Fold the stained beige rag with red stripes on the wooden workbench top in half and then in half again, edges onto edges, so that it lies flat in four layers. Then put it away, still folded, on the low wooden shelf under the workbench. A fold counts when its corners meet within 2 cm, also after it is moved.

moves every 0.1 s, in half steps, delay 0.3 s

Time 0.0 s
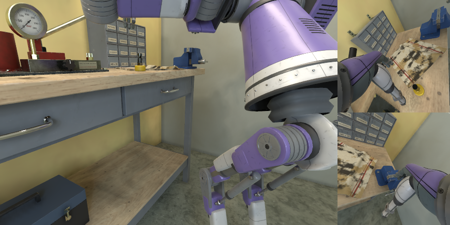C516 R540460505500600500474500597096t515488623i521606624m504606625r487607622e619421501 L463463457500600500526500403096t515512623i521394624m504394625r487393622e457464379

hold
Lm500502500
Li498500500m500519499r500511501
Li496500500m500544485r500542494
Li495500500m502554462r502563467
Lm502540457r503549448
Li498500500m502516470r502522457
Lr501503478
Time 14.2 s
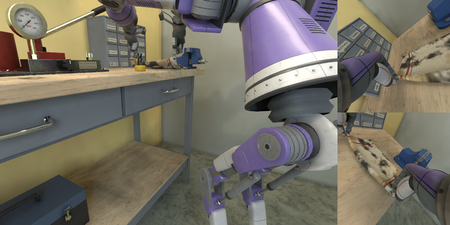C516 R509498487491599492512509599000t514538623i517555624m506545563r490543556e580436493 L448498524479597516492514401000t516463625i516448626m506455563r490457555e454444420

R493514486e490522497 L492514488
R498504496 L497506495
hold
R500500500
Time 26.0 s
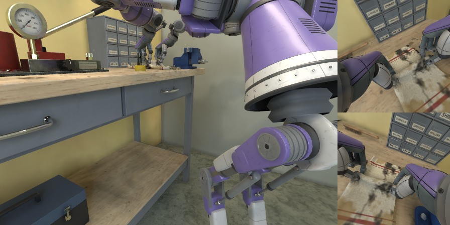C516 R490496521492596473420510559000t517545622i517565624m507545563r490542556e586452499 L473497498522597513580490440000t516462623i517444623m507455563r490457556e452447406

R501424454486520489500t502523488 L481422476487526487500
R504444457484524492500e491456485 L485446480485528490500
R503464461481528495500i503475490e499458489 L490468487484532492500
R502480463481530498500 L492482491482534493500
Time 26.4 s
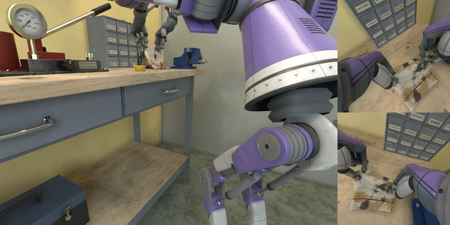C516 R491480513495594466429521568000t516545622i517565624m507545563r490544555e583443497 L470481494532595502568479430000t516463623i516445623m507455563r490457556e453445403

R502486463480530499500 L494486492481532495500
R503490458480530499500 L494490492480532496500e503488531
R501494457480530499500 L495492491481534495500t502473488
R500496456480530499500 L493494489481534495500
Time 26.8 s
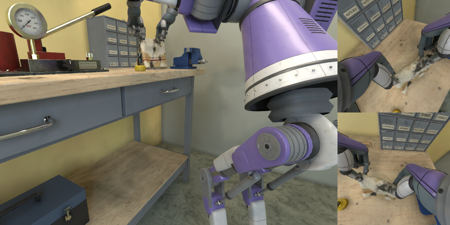C516 R491473504490589456445532577000t515545622i516564624m507545563r490544555e583434495 L468473490535592483549466420000t516463623i517445623m507455563r490457556e453441405

R501494454480530499500 L493492489481532495500
R502494453480532499500 L493494489481532495500
R503496456480530499500 L495496488481532495500i505523489
R501496454480530499500 L495496488481532495500
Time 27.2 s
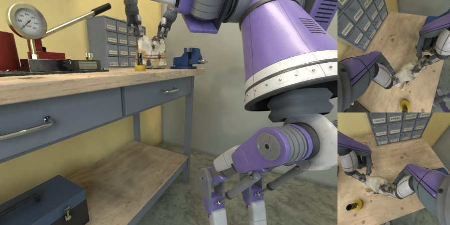C516 R491471495480582447463544582000t515545622i516564624m507545563r490544555e585433495 L466471487532587462528453416000t517463623i517445623m507455563r490457556e454438412

R502496453479530501500 L495496488481534495500
R502496453480530499500 L495496488481534495500t502471487i505523488
R501494454480530499500 L496496486481532495500t501471487
R501494457480528499500 L495496488483530496500
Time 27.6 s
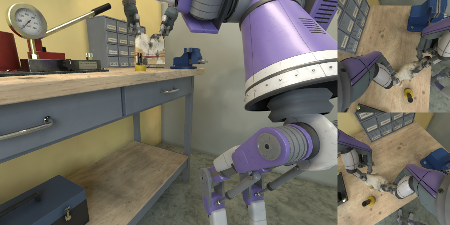C516 R491470485467574442482556581000t514545622i516564624m507545563r490544555e586431495 L465470484524579444506441420000t518464624i517446623m507455563r490457556e456435419

R500496462483526499500 L495496488483528496500i505524488e512486523
R501498470487520500500 L496498492487522497500e510486519
R502498476490514500500 L498496493490516497500e510486513
R500500487493508499500 Lt501470486
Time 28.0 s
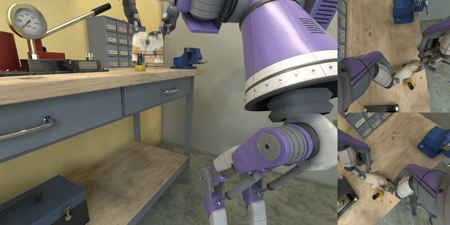C516 R491468474453565440501568573000t513545622i517564624m507545563r490544555e587429495 L463469480510569428484430430000t518464624i517446623m507455563r490457556e458432427

hold
R500500500500500500500
hold
hold
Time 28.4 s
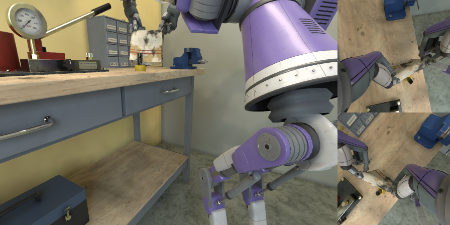C516 R490468471449562440506572569000t513545622i517564624m507545563r490544555e587428495 L463468479506565425478427435000t519464624i517447623m507455563r490457556e460430428

hold
hold
hold
L500500500500502500500
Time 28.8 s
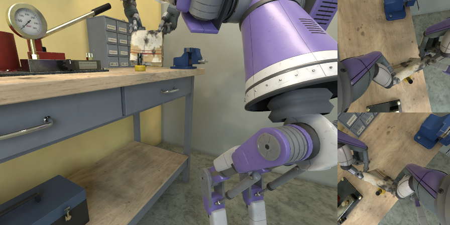C516 R491468471449562441506571570000t513545622i517564624m507545563r490544555e587428495 L463468479506565425478427435000t519464624i517447623m507455563r490457556e460430428

hold
hold
hold
hold
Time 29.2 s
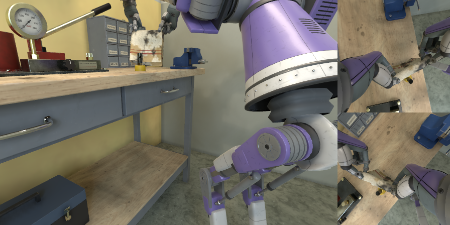C516 R491468471449562441506571570000t513545622i517564624m507545563r490544555e587428495 L463468479506566425477427435000t519464624i517447623m507455563r490457556e460430428

hold
hold
hold
hold
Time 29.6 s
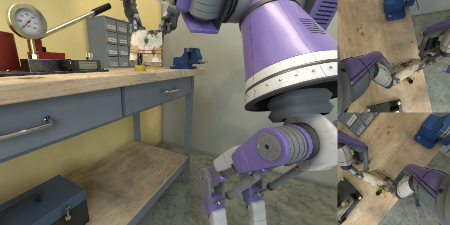C516 R491468471449562441506571570000t513545622i517564624m507545563r490544555e587428495 L463468479506566425477427435000t519464624i517447623m507455563r490457556e460430428

hold
R500502500 L502502501
R503510503492500504500 L503514505
R505520509482502506500 L505526512e505494504
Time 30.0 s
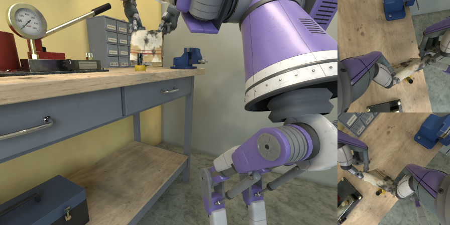C516 R491468471449562441506571570000t513545622i517564624m507545563r490544555e587428495 L463468479506566425477427435000t519464624i517447623m507455563r490457556e460430428

R511532525476502507500 L510536526502500501500
R514538540478502505500 L514542543
R517540555486502499500 L518544556502500501500
R518538566492504494500 L519542568502498501500
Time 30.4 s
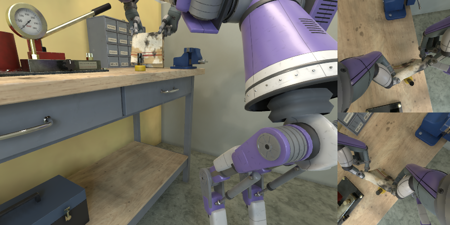C516 R491470472447556436504577564000t513545622i517563624m507545563r490544555e589432497 L463472481505566425477427435000t519464624i517447623m507455563r490457556e460430429

R518540566499502492500e509516508 L519542568504498501500
R519544562504502493500 L519544562506500499500
R517550558506502492500 L516548557508500499500
R516556557508500494500 L514554555511500499500
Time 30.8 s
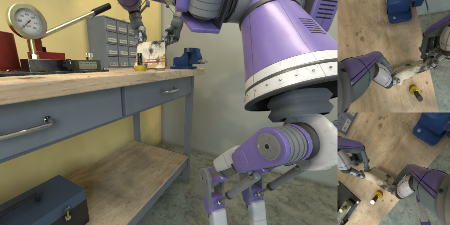C516 R495479484446550432507583556000t513545622i517563624m507545563r490544555e594441502 L467481493505566425479428434000t519464624i517447623m507455563r490457556e464431439

R514558553508500494500 L515558554513500497500
R513554550509500495500 L515556551511500496500
R513552550511500493500 L515552548511500496500
R512544546511500493500 L513544544513500497500
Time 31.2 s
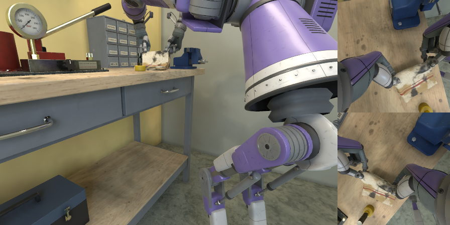C516 R498490496449556435511580559000t513545622i517563624m507545563r490544555e595445503 L471492506506571430478432430000t519464624i517447623m507455563r490457556e469436450

R509536536511500493500t506524488 L509534536510500498500
R507524526511500496500 L507524526510500498500
R506512515 L504514517
hold
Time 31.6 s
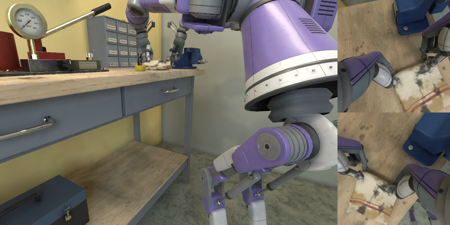C516 R501500507452563439514575565000t513545622i517564624m507545563r490544555e595449504 L474502516508576435476439425000t519464624i517446624m507455563r490457556e472442457

R500500500i503475490
hold
R498500499501500498500
R500500500
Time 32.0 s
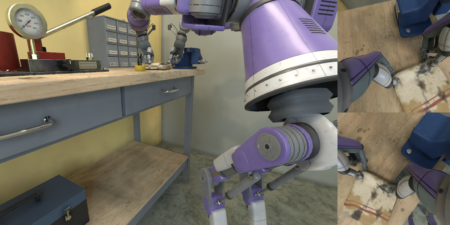C516 R502503509453565441515572568000t513545622i516564624m507545563r490544555e595450504 L475505519509578438476441423000t519464624i517446624m507455563r490457556e474444459

Rt505513494i503483494m500500502r500499503 L500500500t499481492i503515493m500500502r500501502
R500500503t503492500i500498499m500498507r500499505 L502500501t497501499i500495500m500500504r500503506
R502498504506500499500t502477502i499509501m499499507r500497508 L502498504504500498500t496515501i498482502m500501509r500502506
R501496506513500497500t503476502i499511501r500499506 L501498506508500499500t496517500i498480501r500501506
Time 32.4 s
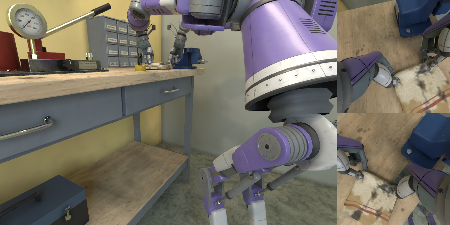C516 R502503509453566442516571568000t512545622i516564624m507545563r490543556e595450503 L475505519509578438476441423000t519464624i517446624m507455564r490457556e474444459

R501494506519500495500t502480501i499511501m500500502r500499505 L501496506514500496500t497515500i498484501r500501505
R502494504525498492500t501493500i500504500m500500502r500499503 L503494505519498495500t499506500i499495500m500500502
R501488506532498490500t500499500m500500504e489482494 L502488504522498495500t500501500m500500502e466502459
R501484506536498488500i500499500e488488493 L501482506525500495500i500502500e469498456
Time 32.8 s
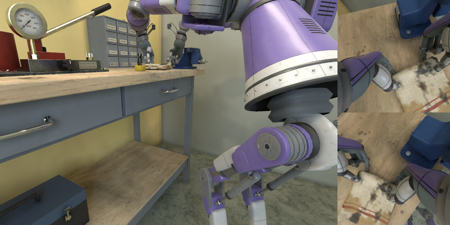C516 R502503511454572447517565574023t515520624i515574625m506543570r490541564e594447503 L475505520510581443475446419023t515480624i515426625m507457572r490460564e472444457

R500482503537498489500e488490493 L499480502526500493500e468496453
R500484500536498491500e486488491 L498478499526498493500
R498490496533498491500e482496493 L498484493526498493500
R498494496532498490500e481502492 L496486492525498495500
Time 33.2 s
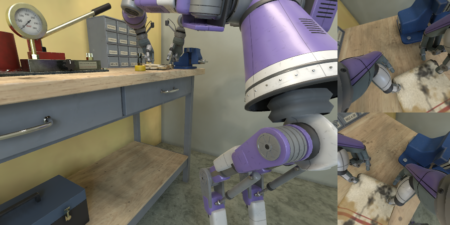C516 R503500513461586466520543588025t516519624i515574625m506543574r490540566e592444502 L475501522514590458473463411024t515481624i515426625m507457574r490460566e465443448

R498496496526498490500e482504493 L495492491519500495500
R500498497518498494500 L497494495514500496500
R500500500510500498500
hold
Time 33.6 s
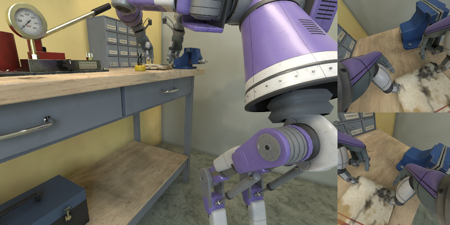C516 R503499513467593484521523595025t516519624i515574625m506543574r490540566e590444500 L475499521517595473474478406024t515481624i515426625m507457574r490460566e461444439

hold
R500506500501500498500t500501500i500499500 L501506498
R499524494505500497500t500504500i501497500 L500524490504500498500
R498542490508502496500t500501500i500499500 L498544483508500496500
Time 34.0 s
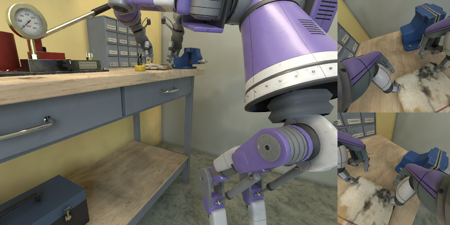C516 R503499513468594490521517596025t516519624i515574625m506543574r490540566e588443499 L475498521519596477473483405024t515481624i515426625m507457574r490460566e459444436

R496546492507502498500t500503500i500497500 L499546486508500496500
R497536497t499499500i499501500 L501536493
R500524500 L503524497
R500514500 L501514498
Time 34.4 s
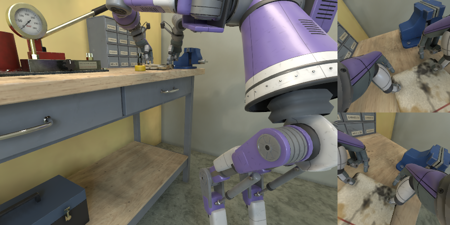C516 R502504512470595494522512597022t516521624i516573625m506543574r490540566e586445499 L475505519520596481473487405024t515481624i515426625m507457574r490460566e457447433

hold
R497510500
Rt498498501 Lt501500501
Rt498498501
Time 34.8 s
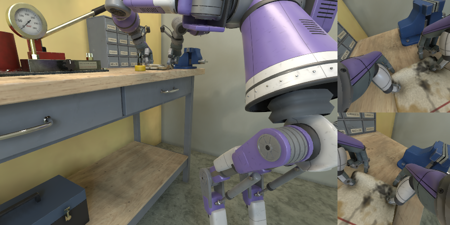C516 R502508512470595495522512597022t516522624i515573625m506543574r490540566e585447499 L475508518520596482473488405024t515480624i515426625m507457574r490460566e457448431

Rt499500500i500498500 Lt500498501i500503500
Rt499504500i500496500 Lt500495500i500505500
R500508500 Li500505500
Ri500496500 Lt500494500i500505500
Rt499503500i500496500 L500510500t500499500i500505500
Rt499504500i500496500 L500508500i500505500
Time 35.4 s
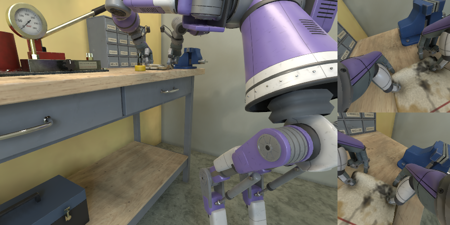C516 R502508512470595495522512597021t516522624i515572625m506543574r490540566e585447499 L475508518520596482473488405022t515480625i515429625m507457574r490460566e457448432

R499508502i500496500 Li501505500
Rt499500500i500496500 Li501505500
Ri500496500 Li501505500
R500506503i500496500 Li500505500
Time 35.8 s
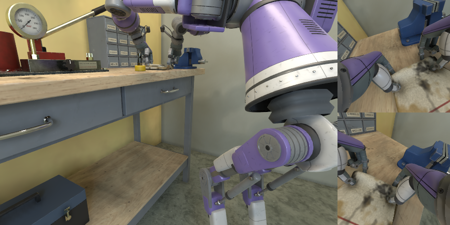C516 R502508511470595494522513597017t516523624i515567625m506543574r490540566e585447499 L475507518520596482473488405019t514479625i515435625m507457574r490460566e457448432

Ri500495500 Li500505500
R499508502i500495500 Li500505500
Ri501495500 Li501506500
Ri501495500 Li501506500
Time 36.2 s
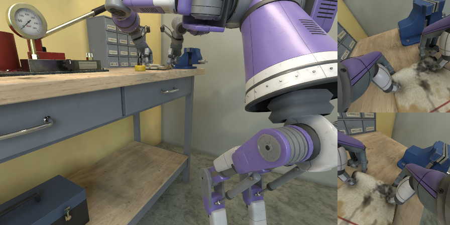C516 R502508512470595495522512597015t516523624i515562625m506543574r490540566e585447499 L475507518520596482473488405016t515480625i516441626m507457574r490460566e457448432

Ri501495500 Li501506499
Ri500495500 Lt501497500
Ri500494499 Lt501485497i502512495m500500499r500499499
Ri501494499 Lt502473493i504522489m500500497r500500497
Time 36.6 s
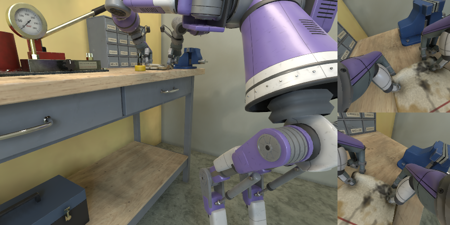C516 R502508512470595495522512597013t516522624i516557626m506543574r490540566e585447499 L475507518520596482473488405013t514480625i516446626m507457574r490460566e457448432

Ri501494498 L500510500t504465488i506527484
Lm500500497r500500497
R500506500t500514497i501491496m500500499r500500499 Lm500500497r500500497
R500508500t501525493i503481491m500500497r500500497 L499508502t503468489i505525485m500500497r500500497
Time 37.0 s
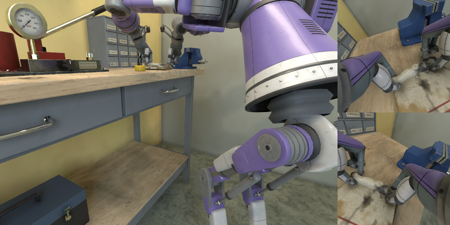C516 R502508512470595495522512597010t516522624i517551625m506543574r490540566e585447499 L475507518520596482473488405006t515476624i518455623m507456573r490460565e457448431

R499508502t502533488i505474485 Lt503468489m500500497r500500497
Rt502531489m500500497r500500497 Li506526484m500500497r500499497
Rt502532489i505475486m500500497r500500497 Lt504466488i506527483m500500497r500499497
Rt502532489i505474485m500500497r500500497 Lm500500497
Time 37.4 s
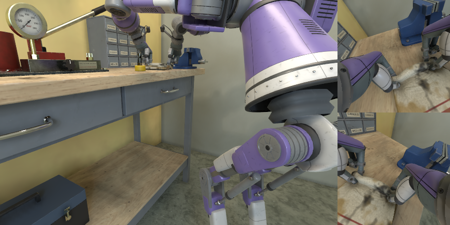C516 R502508511470595495522512597005t516525624i518546624m506544573r490540565e585447499 L475508518520596482473488405004t515474624i518455624m507456569r490460561e457448431

Rt502534488i506473483m500500497r500500497 Lt503466488r500499498
Rt502536487i506473483m500500497r500501497e498498499 Lm500499498e499496502
R499498502m500500497e500492497 L499500502r500498499e502482501
R500484503m500500497r500501498e498478496 L499484502m500499499e503464503
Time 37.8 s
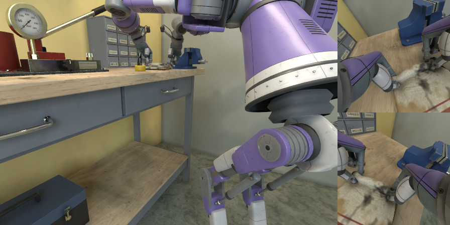C516 R502508511470595495522512597004t516526624i518545623m506544569r490540561e585447499 L475507518520596482473488405004t515474624i518455624m507456565r490459557e457448432

R500466503e499464494 L500466503e504452501
R500448500503500500500t502535487m500501498r500501498e501454493 L500448500502500501500e506444499
R500446500e502454491 L500444500t504466487e507446498
R500450500t503535486m500501499r499501499e502452491 L500448500e507446501
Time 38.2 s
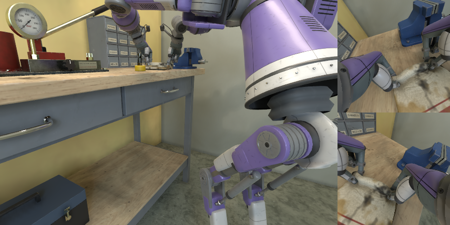C516 R502506512470595495522512597003t516527624i518546624m506544565r490541558e585445498 L475506518520596481473487405004t515473624i518454624m507455563r490457556e457444432

R499458502r499501500e502456491 L500458503e507452501
R500464500e502460491 L500464500502502501500e504458501
R500462500e500458490 L500462500e506456499
R500464500e502460488 L500464500e507458501
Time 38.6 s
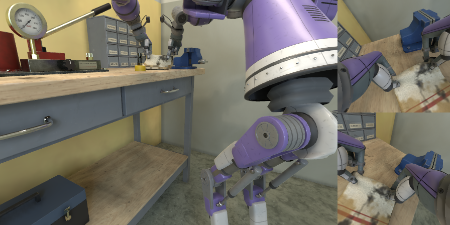C516 R502495512470595496522511597003t516528625i517546624m506545563r490542556e585435497 L475495518520596482473488404004t515473624i518454624m507455563r490457556e459433432

R500462500e500458487 L500460500e512456502
R500458500e501454486 L500458500e510452500
R501464498e501458486 L500464500e512456502
R501472498e501464486 L500474500498500499500e512464505
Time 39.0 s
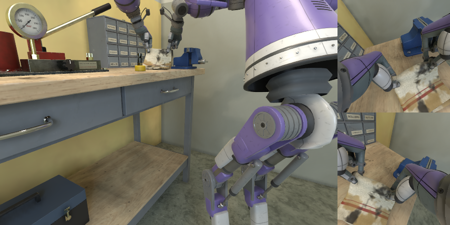C516 R502487512470595496522511597003t516528625i517546624m506545563r489543556e586426494 L475486518519597483472489405004t515473624i518454624m507455563r490457556e460424432

R500486500e500474484 L500488500e512472507
R500502500497500500500e499490489 L498504499e511486506
L500506500e503500503
Le500502503
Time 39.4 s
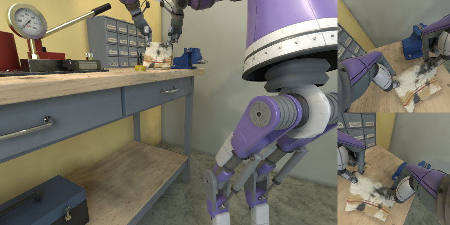C516 R502479512470595496522511597003t516528625i517546624m506545563r489543556e586417491 L475478518520596483472488405003t515473624i518454624m507455563r490457556e462414432

hold
L500494500500500500500
hold
hold
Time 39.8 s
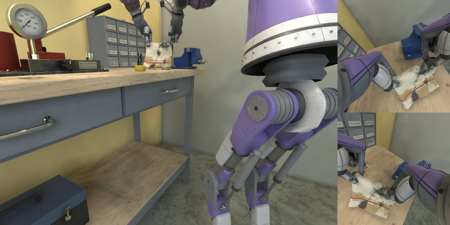C516 R502480512470595495522512597003t516528625i517546624m506545563r489543556e585416490 L475480518520596482472488405004t515473624i518454624m507455563r490457556e464413433

hold
hold
R507492488499490502500e515504510 L505490478498492499500
R513484475497480500500e533510519 L511482455495484496500
R520476462494472501500e548518527 L517474432494476495500
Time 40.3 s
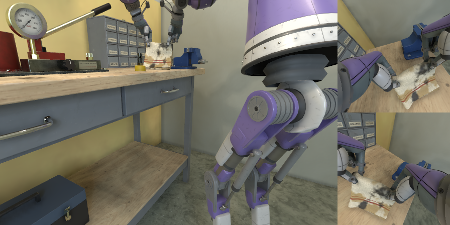C516 R502479512470595495522512597003t516528625i517546624m506545563r489543556e586416490 L475479518520596482472488405004t515473624i518454624m507455563r490457556e464413433

R524474452493464502500e552524528 L522472417492472494500
R525468451493462505500e555512524 L523468413494470492500
R523472447492462504500 L524472411492470491500
R523478441492462501500 L525476407491472492500
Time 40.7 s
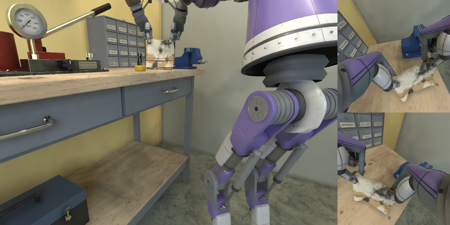C516 R505476505471595487506515599003t517527625i517546624m506545563r489543556e591418493 L478476507525595481485485402003t514473624i518454624m507455563r490457556e460409424

R522482438492466501500 L525480407491476492500
R523486428491474498500 L526486399492480491500
R523490418493482496500 L527492395492486488500
R524496411492484494500t501536486 L526498392492490488500e513614405
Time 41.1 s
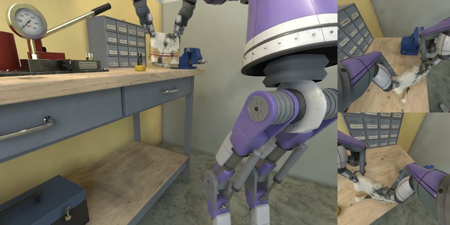C516 R511470491475593474476520595003t518527625i518546624m506545563r489543556e603419498 L484469486535592484507480402003t513472624i518454624m507455563r490457556e455411397

R522500410492484494500 L528500391490492490500
R522500410491484495500 L527502388490490490500
R524502408491484495500 L526502389492490488500
R522506407491484492500 L525506388492490488500
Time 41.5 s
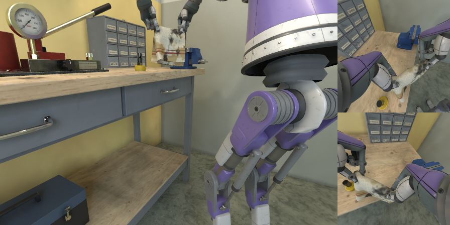C516 R516469475481592467466525591003t518527625i518546624m506545563r489543556e604418498 L490468467543589484514476404003t513472624i518454624m507455563r490457556e456429381

R517514410492482494500 L520512390489492488500
R508536418491484492500 L513536399488494490500
R504560426489486491500e460550485 L508562408486496489500i506528483
R508580440490490490500e470570486 L512582429488498490500
